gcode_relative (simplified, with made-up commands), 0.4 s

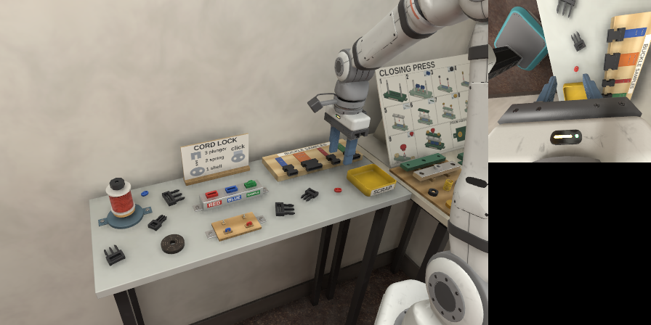R 358 -323 144, -1 0 -100, 79 -61 -1, 51. Camera 187 435 610, 43 -71 -55, -86 -51 -1

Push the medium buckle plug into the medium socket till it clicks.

G91 G1 X41.1 Y10.9 Z-61.7 A-0.1 B0.2 C20.1 S51.2
